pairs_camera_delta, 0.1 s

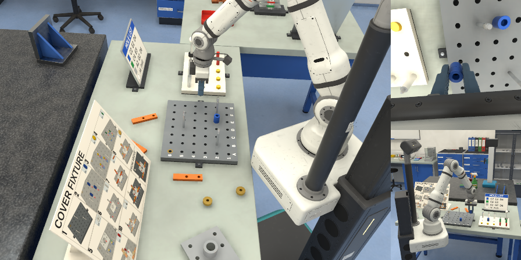R 21 -151 1395, -4 71 71, -3 71 -71, 21. Base. Camera 1816, 4 -71 -70

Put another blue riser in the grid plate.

position x=-10 y=+48 z=-41 rotation rx=-0.4 ry=-0.1 rz=+0.0 grip=-10 | base forward=+0 left=+0 turn_left=+0.0
